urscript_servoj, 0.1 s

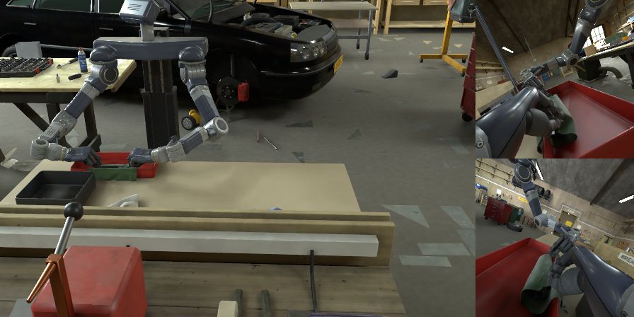R joints 43 52 -59 53 112 -102 -81, 464 -163 881, -30 51 -81, 1 85 53, 0, tips 17 40 125, 23 51 125, 8 49 125, -10 42 57, -22 41 52. L joints 28 46 -63 63 112 -83 -71, 442 -6 873, -35 -50 -80, 0 85 -53, 0, tips 13 -40 125, 24 -50 125, 3 -51 125, -10 -42 57, -22 -42 52. Torso joints 559. Base. Camera 2220 527 1744, -90 -5 -43, -5 100 -1
servoj([0.7436, 0.9035, -1.0264, 0.9247, 1.9556, -1.7839, -1.4223]) # right
rq_move(255) # right
set_thumb([0.017, 0.040, 0.125]) # right
set_index([0.023, 0.051, 0.125]) # right
set_middle([0.008, 0.049, 0.125]) # right
set_ring([-0.010, 0.042, 0.057]) # right
set_little([-0.022, 0.041, 0.052]) # right
servoj([0.4929, 0.8096, -1.1018, 1.0972, 1.9506, -1.4437, -1.2403]) # left
rq_move(255) # left
set_thumb([0.013, -0.040, 0.125]) # left
set_index([0.024, -0.050, 0.125]) # left
set_middle([0.003, -0.051, 0.125]) # left
set_ring([-0.010, -0.042, 0.057]) # left
set_little([-0.022, -0.042, 0.052]) # left
set_torso([0.559])
set_base([0.000, 0.000, 0.0000])

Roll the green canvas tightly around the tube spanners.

rq_move(190) # right
set_thumb([0.015, 0.025, 0.125]) # right
set_index([0.023, 0.068, 0.125]) # right
set_middle([0.007, 0.068, 0.125]) # right
set_ring([-0.010, 0.040, 0.065]) # right
set_little([-0.022, 0.039, 0.056]) # right
rq_move(188) # left
set_thumb([0.015, -0.025, 0.125]) # left
set_index([0.024, -0.069, 0.126]) # left
set_middle([0.006, -0.069, 0.125]) # left
set_ring([-0.010, -0.040, 0.063]) # left
set_little([-0.022, -0.040, 0.056]) # left
set_base([0.000, 0.000, 0.0001])
